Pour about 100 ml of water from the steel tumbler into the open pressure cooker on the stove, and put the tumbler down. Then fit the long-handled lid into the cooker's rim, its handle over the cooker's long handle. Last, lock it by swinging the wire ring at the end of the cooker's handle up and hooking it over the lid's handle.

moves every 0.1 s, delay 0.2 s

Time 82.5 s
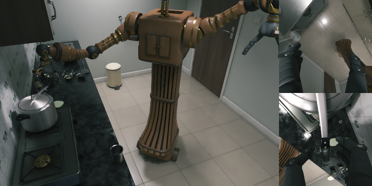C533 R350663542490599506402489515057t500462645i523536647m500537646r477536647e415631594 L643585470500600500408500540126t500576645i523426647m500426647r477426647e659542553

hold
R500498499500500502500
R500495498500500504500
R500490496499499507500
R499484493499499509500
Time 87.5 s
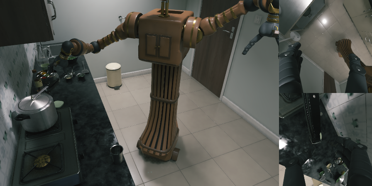C533 R352660569447585501416447512058t500461645i523536647m500537646r477537647e409640645 L643585470500600500408500540126t500576645i523426647m500426647r477426647e659542553

R500498499
hold
hold
hold
R500499499
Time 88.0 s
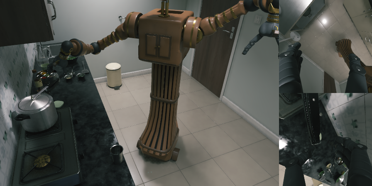C533 R352659568447585501416447512058t500461645i523536647m500537646r477537647e410641643 L643585470500600500408500540126t500576645i523426647m500426647r477426647e659542553

R500499498
R500499498
R500499498
hold
hold
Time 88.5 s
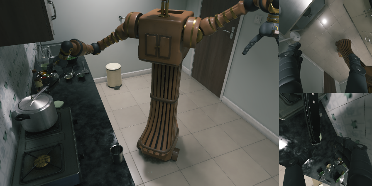C533 R351659568447585501416447512058t500461645i523536647m500537646r477537647e410642642 L643585470500600500408500540126t500576645i523426647m500426647r477426647e659542553

R500499500
hold
hold
R500500499
R499499497
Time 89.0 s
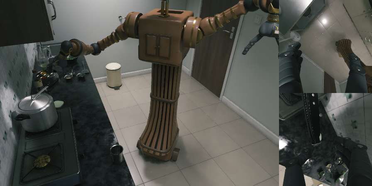C533 R351659567447585501416447512058t500461645i523536647m500537646r477537647e410642641 L643585470500600500408500540126t500576645i523426647m500426647r477426647e659542553

R499499497
R499499497
R499499497
R499499496
R500499496
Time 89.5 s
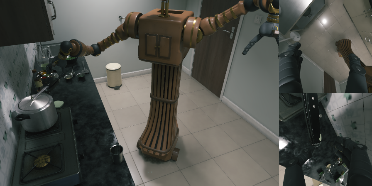C533 R351659566447585501416447512058t500461645i523536647m500537646r477537647e411643639 L643585470500600500408500540126t500576645i523426647m500426647r477426647e659542553

R500499497
hold
hold
R500500500
hold
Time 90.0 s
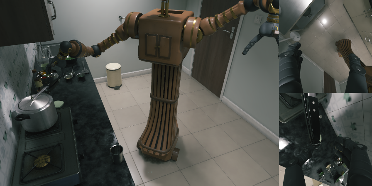C533 R351658564447585501416447512058t500461645i523536647m500537646r477537647e412645636 L643585470500600500408500540126t500576645i523426647m500426647r477426647e659542553

hold
R502498501
R505495503t500501500
R513487506498500501500
R521478508496500501500
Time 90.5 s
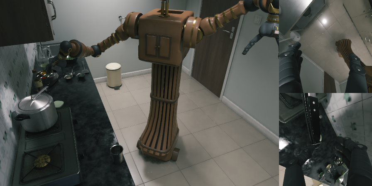C533 R351658564447585501416447512058t500461645i523536647m500537646r477537647e411645636 L643585470500600500408500540126t500576645i523426647m500426647r477426647e659542553

R527471508493500501500
R529468507491500501500
R524475505493500500500
R516484502496500500500
R508492500
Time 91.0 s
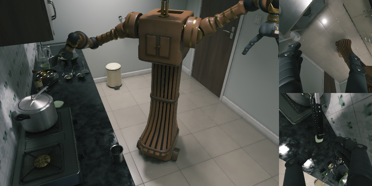C533 R364645568445583492417446518058t500462645i523536647m500537646r477537647e406633649 L643585470500600500408500540126t500576645i523426647m500426647r477426647e659542553

R502498500499500499500
R499500500
hold
hold
hold
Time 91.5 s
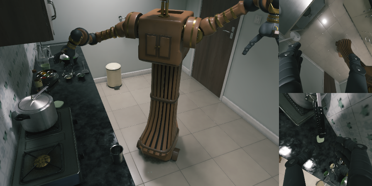C533 R367642568445583489417448519058t500462645i523536647m500537646r477537647e404626654 L643585470500600500408500540126t500576645i523426647m500426647r477426647e659542553

R500499500
R500499500
hold
hold
R500499501
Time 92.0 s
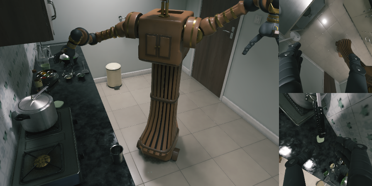C533 R367642568445583489417448519058t500462645i523536647m500537646r477537647e404626654 L643585470500600500408500540126t500576645i523426647m500426647r477426647e659542553

hold
hold
hold
hold
hold
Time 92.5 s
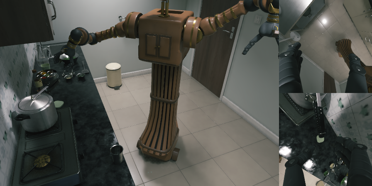C533 R367641568445583489417448519058t500462645i523536647m500537646r477537647e404625654 L643585470500600500408500540126t500576645i523426647m500426647r477426647e659542553

hold
hold
hold
hold
hold
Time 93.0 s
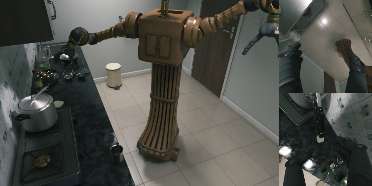C533 R367641568445583489417448519058t500462645i523536647m500537646r477537647e404625654 L643585470500600500408500540126t500576645i523426647m500426647r477426647e659542553

hold
hold
hold
hold
hold
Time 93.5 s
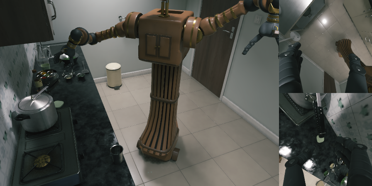C533 R367641568445583489417448519058t500462645i523536647m500537646r477537647e404625654 L643585470500600500408500540126t500576645i523426647m500426647r477426647e659542553

done
